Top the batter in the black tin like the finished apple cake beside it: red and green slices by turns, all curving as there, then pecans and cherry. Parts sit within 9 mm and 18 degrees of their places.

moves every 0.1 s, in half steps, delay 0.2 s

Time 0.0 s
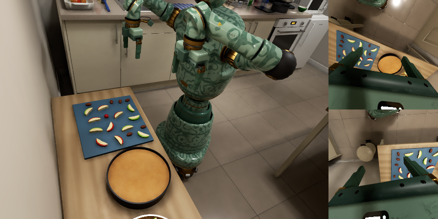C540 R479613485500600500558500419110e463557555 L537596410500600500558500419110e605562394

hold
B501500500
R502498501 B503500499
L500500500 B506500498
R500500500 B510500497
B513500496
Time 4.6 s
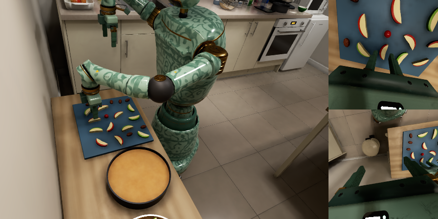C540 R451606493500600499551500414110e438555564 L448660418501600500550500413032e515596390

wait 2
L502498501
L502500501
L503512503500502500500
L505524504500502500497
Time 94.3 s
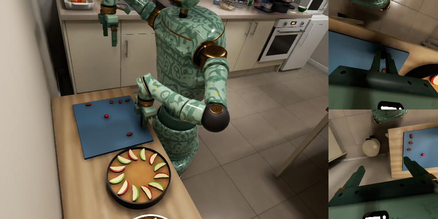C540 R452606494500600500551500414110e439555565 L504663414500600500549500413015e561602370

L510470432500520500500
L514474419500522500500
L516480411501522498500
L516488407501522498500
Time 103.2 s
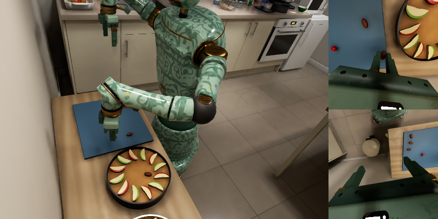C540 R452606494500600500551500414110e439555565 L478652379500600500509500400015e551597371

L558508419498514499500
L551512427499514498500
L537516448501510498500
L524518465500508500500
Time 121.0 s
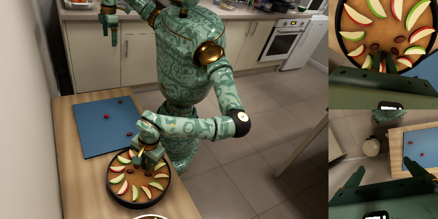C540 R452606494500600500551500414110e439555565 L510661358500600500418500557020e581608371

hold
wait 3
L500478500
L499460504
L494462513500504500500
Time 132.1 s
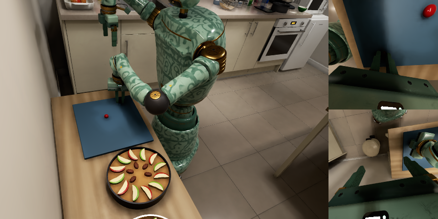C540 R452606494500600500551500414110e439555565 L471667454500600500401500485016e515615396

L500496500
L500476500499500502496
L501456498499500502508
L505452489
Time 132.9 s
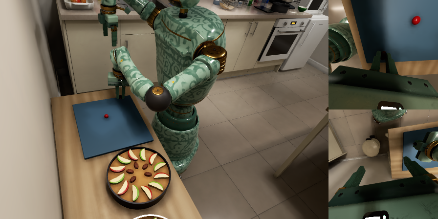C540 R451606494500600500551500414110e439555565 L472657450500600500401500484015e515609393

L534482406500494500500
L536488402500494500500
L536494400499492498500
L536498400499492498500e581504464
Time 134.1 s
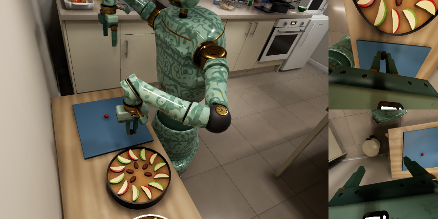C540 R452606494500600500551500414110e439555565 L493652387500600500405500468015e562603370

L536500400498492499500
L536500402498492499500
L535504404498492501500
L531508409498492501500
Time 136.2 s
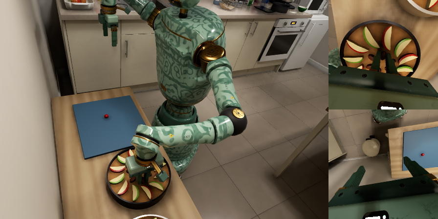C540 R452606494500600500551500414110e439555565 L508661344500600500410500457020e576605370

hold
hold
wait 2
L500478500
L499460502
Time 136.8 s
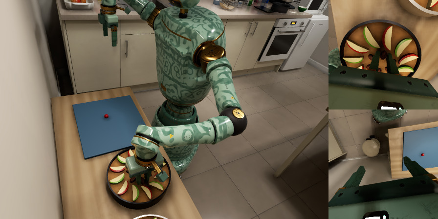C540 R452606494500600500551500414110e439555565 L508661344500600500410500457020e576605370

L495464511
L487478525500500500509
L471484546
L460486563
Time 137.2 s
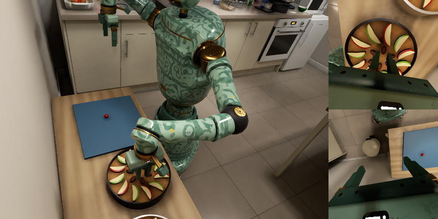C540 R452606494500600500551500414110e439555565 L507655345500600500410500457020e576603370

L451488580
L449492587
L446496591
L446496591
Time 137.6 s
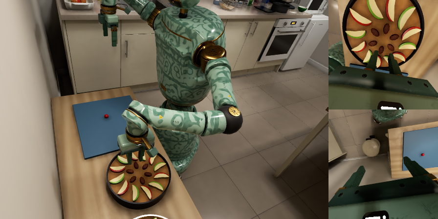C540 R452606494500600500551500414110e439555565 L498653360500600500410500457029e572603369

L446498591
L446500591
L446500589
L446498589
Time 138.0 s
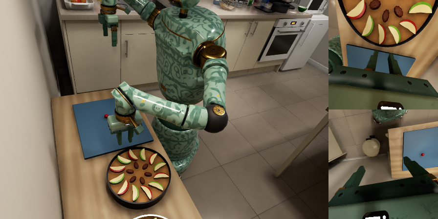C540 R452606494500600500551500414110e439555565 L487652380500600500410500457029e560604370

L446498591
L446500591
L446504589
L447508587
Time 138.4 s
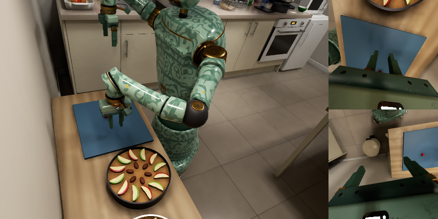C540 R452606494500600500551500414110e439555565 L475652400500600500410500457029e545604373

L450514582
L457522573
L469530554
L480532534499498502500
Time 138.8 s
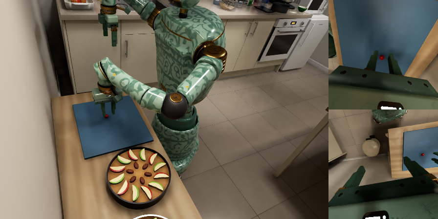C540 R452606494500600500551500414110e439555565 L464655418501600500410501457029e528605381

L491524516
L499512504
hold
hold
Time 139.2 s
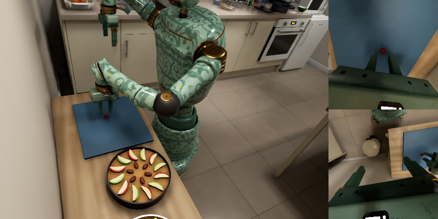C540 R451606494500600500551500414110e439555565 L460661424500600500410500456029e522609387

hold
L502510499500502500500
L502522499500502500497
L502524501
L502520501500500500497
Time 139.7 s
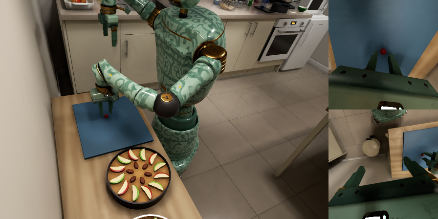C540 R452606494500600500551500414110e439555565 L460662424500600500410500457029e522610387

L502512501
L502504501502500501497
hold
L500500500500500500497
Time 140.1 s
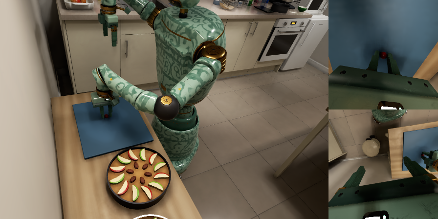C540 R452606494500600500551500414110e439555565 L460666424500600500410500457023e523613387

hold
hold
L500476500
L502454499
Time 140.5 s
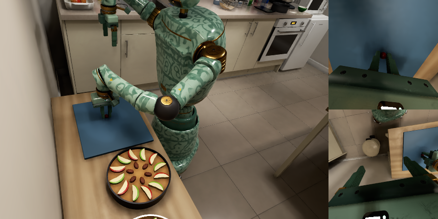C540 R452606494500600500551500414110e439555565 L460667424500600501410500457019e523613387

L509450490500496500500
L517458476500492500500
L530464452500488500500e537480471
L541468435500486500500e554482463
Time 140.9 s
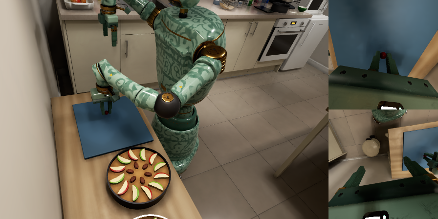C540 R452606494500600500551500414110e439555565 L461659423500600500410500456019e523608385

L551474421500484500500e568484459
L558480412501482498500
L559488408499482498500
L559494408498484499500
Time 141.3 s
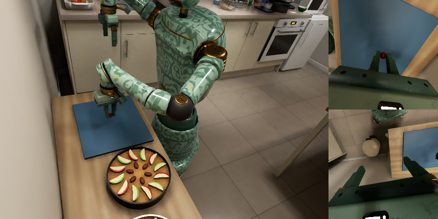C540 R452606494500600500551500414110e439555565 L469653410499600500415500447019e535604378

L559498408500484500500
L559500406500482500500
L559500406499482498500
L559498408499482498500
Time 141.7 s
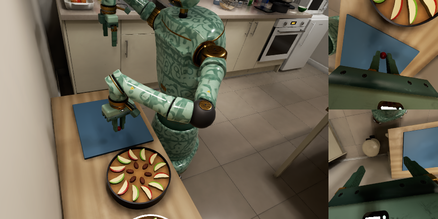C540 R452606494500600500551500414110e439555565 L481651390500600500423500437019e552602371

L559500406500482500500
L559504408500482500500
L555508416498484499500
L547512428498484499500
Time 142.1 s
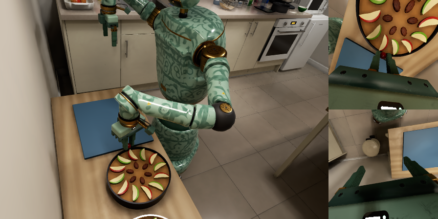C540 R452606494500600500551500414110e439555565 L494651369500600500432500427019e566600369

L535516448500486500500
L522516465500490500500
L511514484
L504508495498498499500
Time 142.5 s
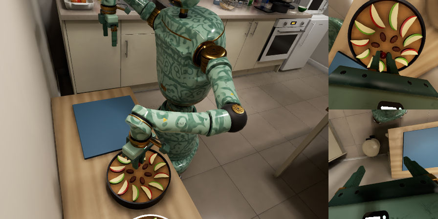C540 R452606494500600500551500414110e439555565 L504654353500600501441501419019e575600369

hold
L499500502
hold
hold
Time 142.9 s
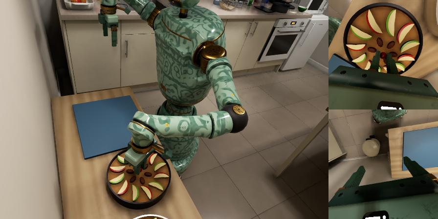C540 R452606494500600500551500414110e439555565 L505656351500600500443500418019e575601369

L502506501
L502514501
L500514500
L499512502
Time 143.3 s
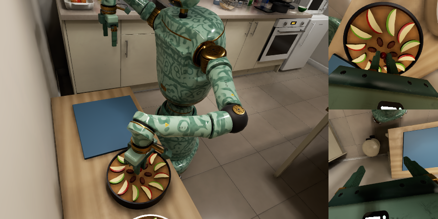C540 R452606494500600500551500414110e439555565 L505657351500600500443500418019e575601369

L499506502
L500502500499500502504
L500502500
hold
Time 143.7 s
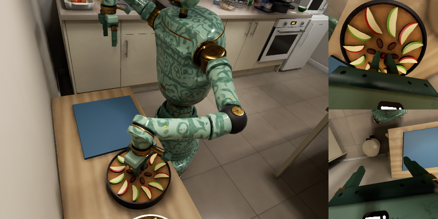C540 R452606494500600500551500414110e439555565 L505660351501600500443500418019e575602369

hold
hold
hold
L502480501
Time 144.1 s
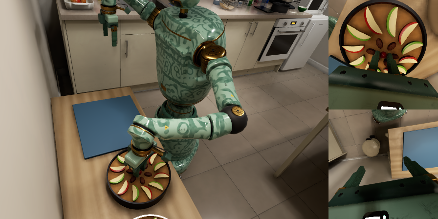C540 R452606494500600500551500414110e439555565 L505660351500600500443500418023e575602369

L502462501
L504458499
L509462496500500500540
L515448490500500500540
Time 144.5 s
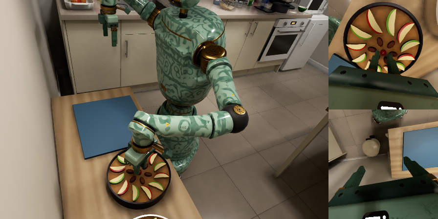C540 R452606494500600500551500414110e439555565 L505655351500600500443500418023e576601369

L521428485501500498540
L526410482501500498540
L530404481502500501530
L528408483
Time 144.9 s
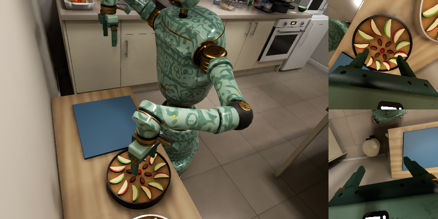C540 R452606494500600500551500414110e439555565 L508642349500600500443500418094e577597369

L525418484
L518442488
L510464494
L505478497
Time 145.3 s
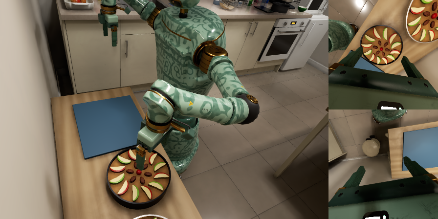C540 R452606494500600500551500414110e439555565 L514623345499600500443500418110e579590369

L502488499
hold
hold
hold
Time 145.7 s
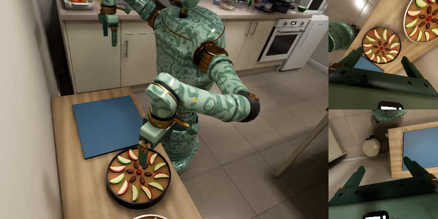C540 R452606494500600500551500414110e439555565 L515619344500600500443500418110e579588369

hold
hold
hold
hold
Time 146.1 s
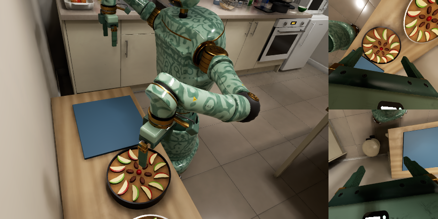C540 R452606494500600500551500414110e439555565 L515619344500600500443500418110e579588369

hold
hold
hold
hold
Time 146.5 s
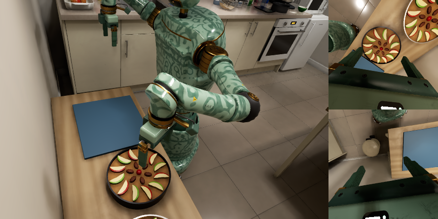C540 R452606494500600500551500414110e439555565 L515619344500600500443500418110e579588369

done
